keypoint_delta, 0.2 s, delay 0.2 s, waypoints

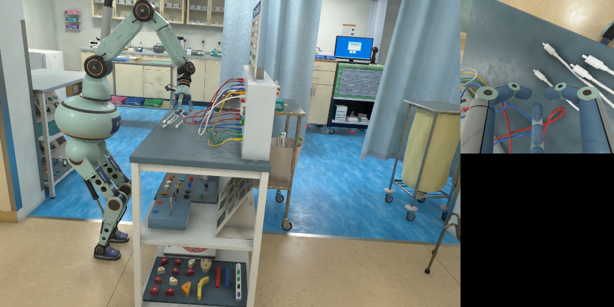R -226 411 1751, -2 82 -57, 3 57 82, 21, tips 0 -18 133, 16 10 133, -16 9 133. Base. Camera 1336, 2 33 94, 100 -7 0

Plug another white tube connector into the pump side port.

R500520495501502505500497497i500500500m500500500 B500500500
